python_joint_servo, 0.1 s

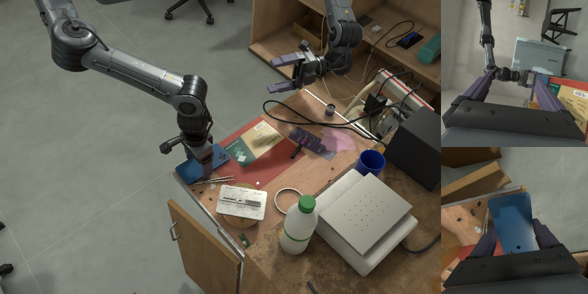R joints 81 -5 -109 59 -69 1 46, 512 44 769, 1 1 -100, -94 -33 -1, 75. L joints 23 75 -48 91 -40 75 115, 393 311 937, 0 -100 0, 0 0 -100, 90. Torso joints 373. Camera 1135 -69 1696, -57 17 -80, 29 96 -1
right.servo_j([1.411, -0.084, -1.898, 1.034, -1.206, 0.020, 0.807])
right.gripper.move(0.075)
left.servo_j([0.409, 1.310, -0.836, 1.583, -0.700, 1.302, 2.014])
left.gripper.move(0.090)
torso.move(0.373)

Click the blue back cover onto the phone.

right.servo_j([1.409, -0.084, -1.899, 1.032, -1.205, 0.019, 0.806])
right.gripper.move(0.069)
